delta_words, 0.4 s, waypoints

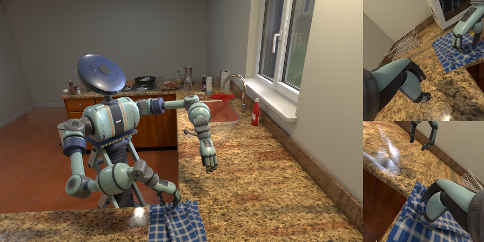R -81 719 774, 1 100 0, 100 -1 7, 30, tips 15 24 124, 21 69 125, 4 69 125, -12 70 122. L 99 645 924, 1 100 -3, -29 3 96, 39, tips 15 -20 124, 21 -74 125, 4 -74 125, -12 -75 122. Camera 771, -1 39 92, 100 3 0

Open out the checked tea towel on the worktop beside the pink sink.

R right 13 down 3 tipaway 0 close 1t500500500i501501500m500499500r499500500 L right 0 open 1t500500500i500500500m500500500r500500500
